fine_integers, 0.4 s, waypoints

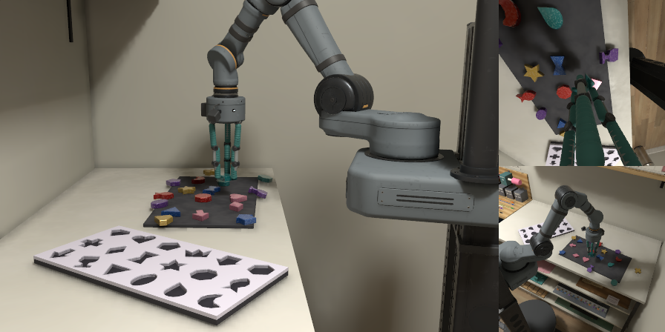R 503 -194 899, 1 -1 -100, -75 -67 0, 32. Base. Camera 73 1086 1197, 27 -94 -20, -96 -28 0
50305,-19382,89907,28636,-12822,119,3217,0,0,0

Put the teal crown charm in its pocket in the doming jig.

47390,-4493,89869,26998,-16021,-93,2338,-5,22,0
